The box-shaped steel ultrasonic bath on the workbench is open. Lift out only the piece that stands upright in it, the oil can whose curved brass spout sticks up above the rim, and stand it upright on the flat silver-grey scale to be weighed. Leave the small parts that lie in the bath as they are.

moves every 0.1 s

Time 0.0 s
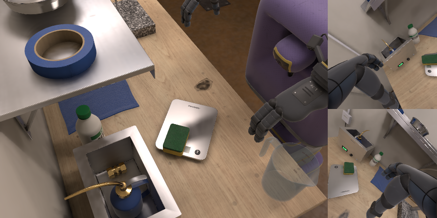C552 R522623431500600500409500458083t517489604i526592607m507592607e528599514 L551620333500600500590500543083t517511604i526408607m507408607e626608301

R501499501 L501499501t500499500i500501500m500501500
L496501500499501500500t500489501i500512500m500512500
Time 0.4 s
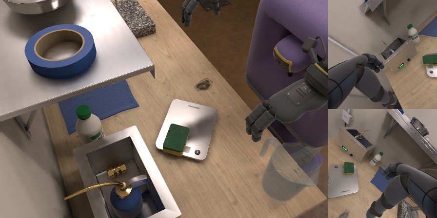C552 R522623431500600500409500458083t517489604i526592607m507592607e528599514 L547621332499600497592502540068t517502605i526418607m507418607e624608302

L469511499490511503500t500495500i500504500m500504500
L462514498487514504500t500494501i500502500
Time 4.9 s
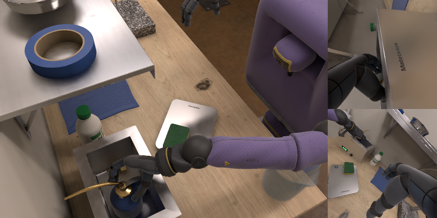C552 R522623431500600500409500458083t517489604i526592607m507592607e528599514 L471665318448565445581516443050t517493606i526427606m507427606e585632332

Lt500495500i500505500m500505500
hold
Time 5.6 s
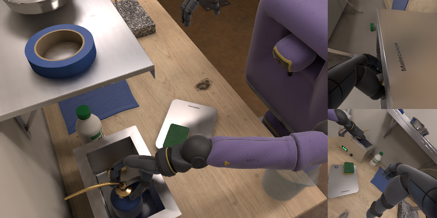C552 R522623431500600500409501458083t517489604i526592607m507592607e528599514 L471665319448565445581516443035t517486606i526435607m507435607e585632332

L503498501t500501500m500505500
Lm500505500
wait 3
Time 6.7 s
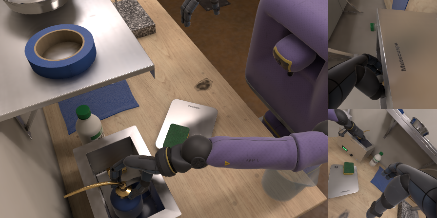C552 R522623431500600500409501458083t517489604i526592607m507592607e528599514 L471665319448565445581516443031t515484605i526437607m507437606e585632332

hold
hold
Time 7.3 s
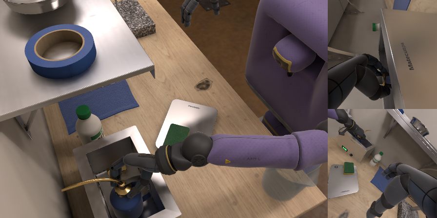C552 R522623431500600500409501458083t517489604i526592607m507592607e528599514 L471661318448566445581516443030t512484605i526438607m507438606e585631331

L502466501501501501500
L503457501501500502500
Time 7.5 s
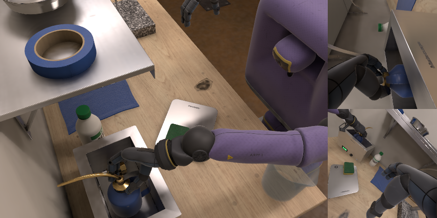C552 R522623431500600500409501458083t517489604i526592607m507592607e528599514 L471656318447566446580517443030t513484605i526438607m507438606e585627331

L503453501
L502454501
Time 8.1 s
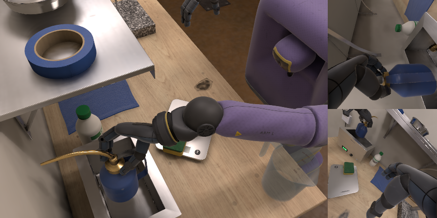C552 R522623431500600500409501458083t517489604i526592607m507592607e528599513 L470631318447565446580518443031t514484606i526438607m507438607e584616334

Lt509466488
hold
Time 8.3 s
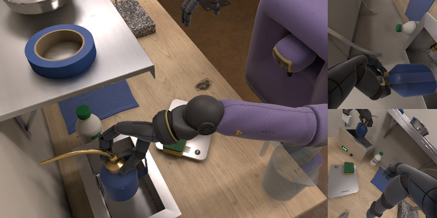C552 R522623431500600500409501458083t517489604i526592607m507592607e528599513 L470631318447565446580518443031t514484606i526438607m507438607e584616335

hold
hold
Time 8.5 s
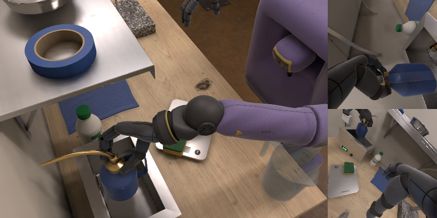C552 R522623431500600500409501458083t517489604i526592607m507592607e528599513 L470631318447565446580518443031t515484606i526438607m507438607e584616334

L503498501
L506497504
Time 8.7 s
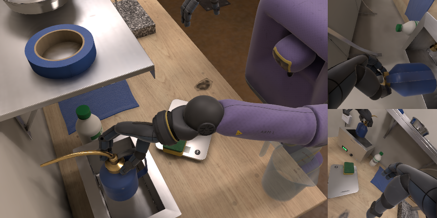C552 R522623431500600500409501458083t517489604i526592607m507592607e528599513 L470631318447565446580518443031t515484606i526438607m507438607e584616334

L513497510
L522496516e519494474
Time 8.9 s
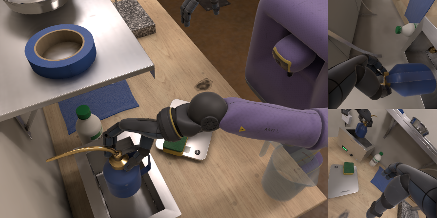C552 R521623431500600500409501458083t517489604i526592607m507592607e528599513 L473631321447565446580518443031t515484606i526438607m507438607e586616331

L528497521t509465487e522492473
L531497524e522494476
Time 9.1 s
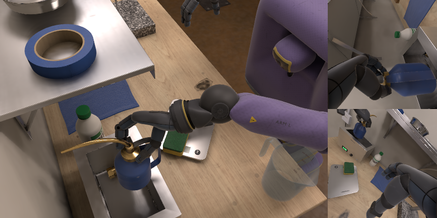C552 R522623431500600500409500458083t517489604i526592607m507592607e528599514 L479631326447565446580518443031t516484606i526438607m507438607e591614324

L535498530501501500500e522496478
L538500535501502500500e521499480
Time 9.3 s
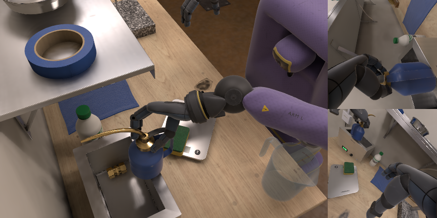C552 R522623431500600500409501458083t517489604i526592607m507592607e528599514 L487631333446565446580519443031t517485606i526438607m507438607e596613319

L538503539500503500500e515499486
L534509543500503500500
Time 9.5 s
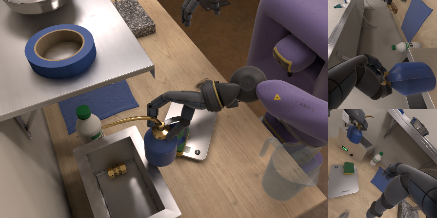C552 R522623431500600500409501458083t517489604i526592607m507592607e528599514 L495632341445565448578519441031t517485606i526438607m507438607e600612315

L530513546500503500500
L526516547500503499500
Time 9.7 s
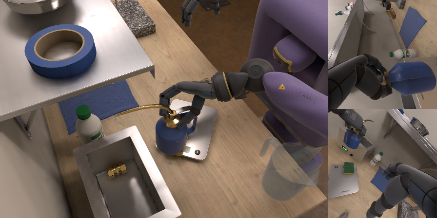C552 R522623431500600500409501458083t517489604i526592607m507592607e528599513 L501636351444565449577519439031t517485606i526438607m507438607e601614314

L523518547500503499500
L521520547500503500500
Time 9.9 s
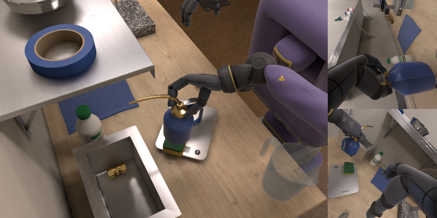C552 R522623431500600500409501458083t517489604i526592607m507592607e528599513 L505640362443565450576518437031t517485606i526438607m507438607e600616315

L519522547500503500500e485511512
L518522546500503500500e483510515
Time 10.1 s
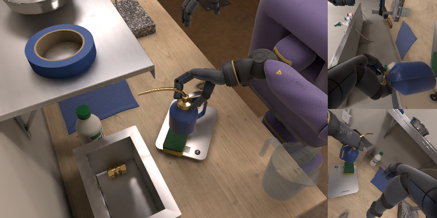C552 R522623431500600500409501458083t517489604i526592607m507592607e528599513 L509646372442565451574518436031t517485606i526438607m507438607e596618317

L517524545500503500500e482515517
L517527545e480517521
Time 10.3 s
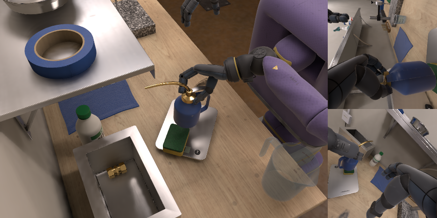C552 R522623431500600500409501458083t517489604i526592607m507592607e528599513 L512650379441565452573518434031t517485606i526438607m507438607e593621321

L516530542500502500500e481519522
L514533538e484522520
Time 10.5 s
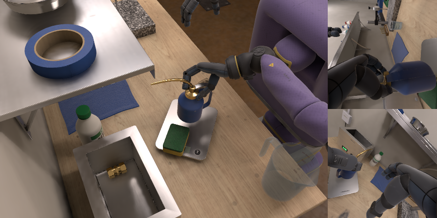C552 R522623431500600500409501458083t517489604i526592607m507592607e528599513 L516659391440565453572518433031t517485606i526438607m507438607e588625326

L511533528501501500500e488523518
L508531518
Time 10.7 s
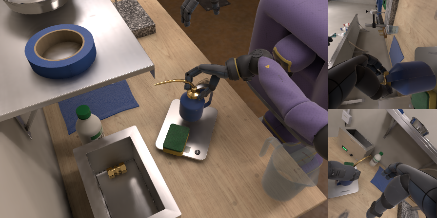C552 R522623431500600500409501458083t517489604i526592607m507592607e528599513 L517667396440565454572519433031t517485606i526438607m507438607e586631330

L505525508
L503516503
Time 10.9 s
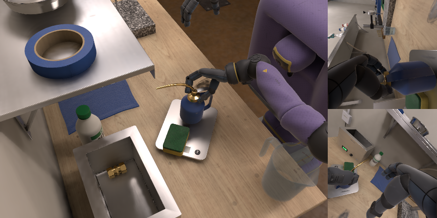C552 R522623431500600500409501458083t517489604i526592607m507592607e528599513 L518672398440565454572519433031t518485606i526438607m507438607e585635332

L502507500
L501501500
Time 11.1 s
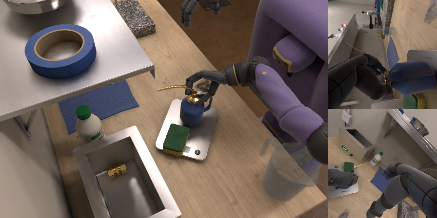C552 R522623431500600500409501458083t517489604i526592607m507592607e528599513 L518674398440565454572519433031t518485606i526438607m507438607e585637332

hold
hold
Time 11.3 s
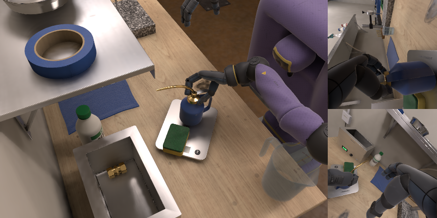C552 R522623431500600500409501458083t517489604i526592607m507592607e528599513 L518674398440565454572519433031t517485606i526438607m507438607e585637332

hold
Lt505465487i500524490
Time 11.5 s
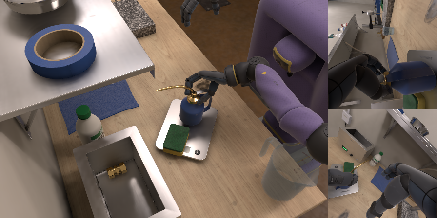C552 R522623431500600500409501458083t517489604i526592607m507592607e528599513 L518674398440565454572519433031t517485606i526438607m507438607e585637332

hold
L501498499
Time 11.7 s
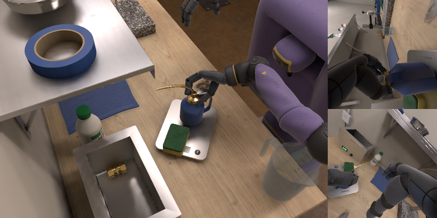C552 R522623431500600500409501458083t517489604i526592607m507592607e528599513 L518674398440565454572519433031t516485606i526438607m507438607e585637332

hold
L501498499
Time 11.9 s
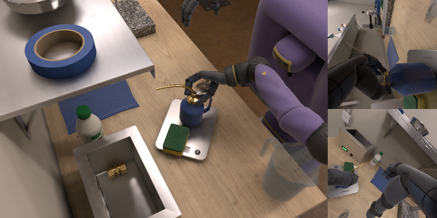C552 R522623431500600500409501458083t517489604i526592607m507592607e528599513 L518674398440565454572519433031t516485606i526438607m507438607e585637332

hold
hold
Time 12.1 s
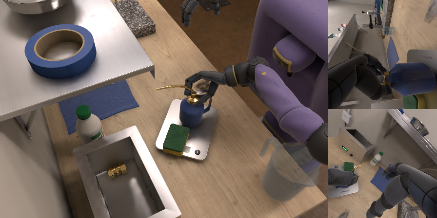C552 R522623431500600500409501458083t517489604i526592607m507592607e528599513 L518674397440565454572519433031t516485606i526438607m507438607e585637332

L502498500
L502500500
L502502500
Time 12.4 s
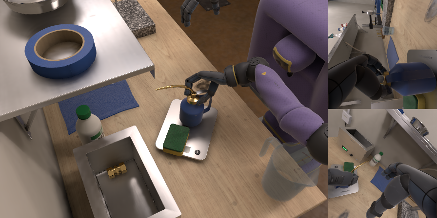C552 R522623431500600500409501458083t517489604i526592607m507592607e528599513 L518674397440565454572519433031t516484606i526438607m507438607e585637332

L501502500
L501502500
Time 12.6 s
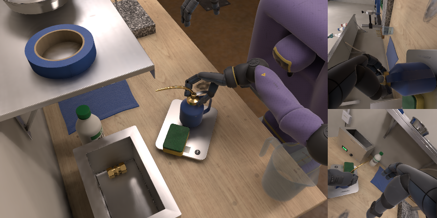C552 R522623431500600500409501458083t517489604i526592607m507592607e528599513 L518675397440565454572519433031t516485606i526438607m507438607e585638332

L502502500
L502503500
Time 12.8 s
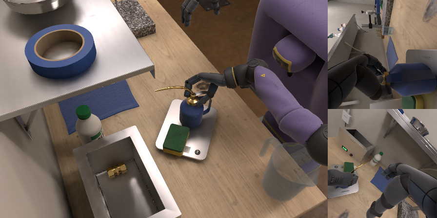C552 R522623431500600500409501458083t517489604i526592607m507592607e528599513 L518675397440565454572519433031t515484606i526438607m507438607e585638332

L502504500
L502498500
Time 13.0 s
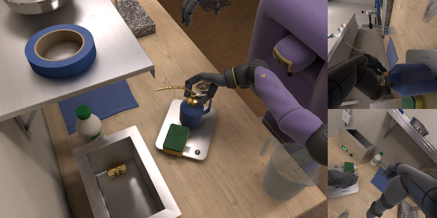C552 R522623431500600500409500458083t517489604i526592607m507592607e528599513 L518676398439565454572519433031t514484605i526438607m507438607e585638332

hold
hold
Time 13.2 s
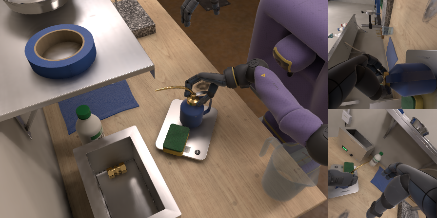C552 R522623431500600500409501458083t517489604i526592607m507592607e528599513 L518676398440565454572519433031t515484606i526438607m507438607e585638332

Lt509465487
hold
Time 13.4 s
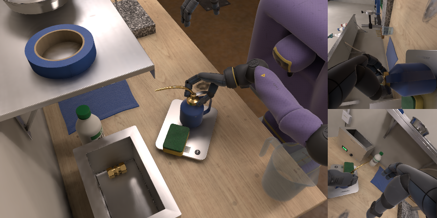C552 R522623431500600500409501458083t517489604i526592607m507592607e528599513 L518675398440565454572519433031t515484606i526438607m507438607e585638332

hold
L501499499t507475493i500517494m500510497
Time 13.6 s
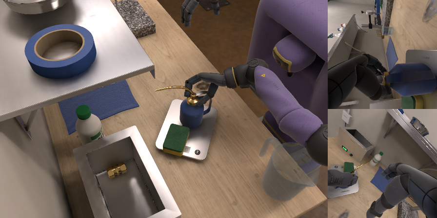C552 R522623431500600500409501458083t517489604i526592607m507592607e528599513 L518675398440565454572519433031t515484606i526438607m507438607e585638332

Lt502492499i500505499m500503499
Lt500501500i500499500m500499500
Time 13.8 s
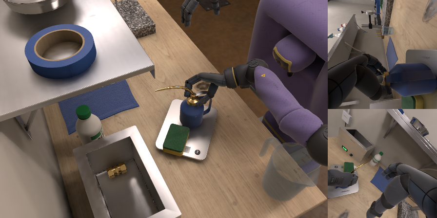C552 R522623431500600500409501458083t517489604i526592607m507592607e528599513 L518675397440565454572519433031t515485606i526438607m507438607e585638332

Lt500503500i500496500m500496500
Lt500506500i500495500m500495500
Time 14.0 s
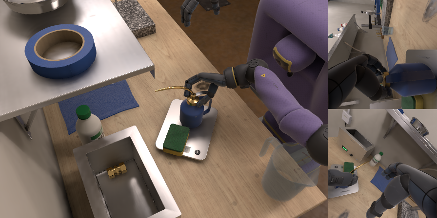C552 R522623431500600500409500458083t517489604i526592607m507592607e528599513 L518675397440565454572519433035t515487606i526436607m507436607e585638332

Lt502513499i500485500m500488500
Lt502510500i500487500m500491500
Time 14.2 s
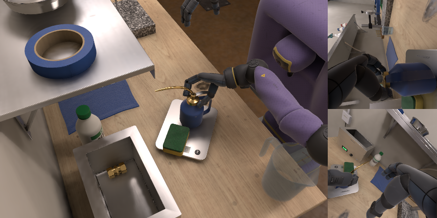C552 R522623431500600500409501458083t517489604i526592607m507592607e528599513 L518676397440565454572519433044t515491606i526431607m507431607e585638332

Lt502505500i500493500
Lt501500500
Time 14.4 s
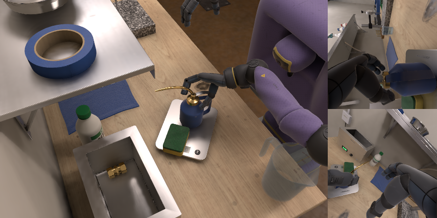C552 R522623431500600500409501458083t517489604i526592607m507592607e528599513 L518676397440565454572519433057t516497606i526424607m507424607e585638332

Lt500498500i500501500
L502497500
